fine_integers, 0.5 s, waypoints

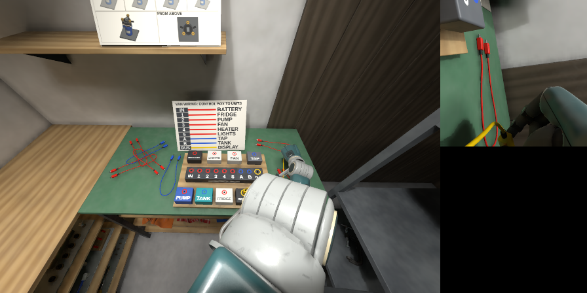R 78 -686 879, -20 -67 -72, 84 -50 23, 4, tips 16 33 124, 16 59 126, 7 45 62, -10 42 56, -22 41 51. Base. Head -54 49. Camera 96 -68 1520, 39 -52 -76, -80 -59 0
7802,-68574,87946,22231,11302,-6996,416,1621,3282,12395,1614,5872,12576,669,4524,6249,-1012,4226,5587,-2166,4132,5091,0,0,0,-9349,8561

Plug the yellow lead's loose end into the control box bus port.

7033,-62552,91923,19517,15241,-6077,0,1840,5275,11694,1976,3791,11658,665,4523,6234,-1033,4243,5578,-2163,4226,5103,-6,11,-5,-9344,8561
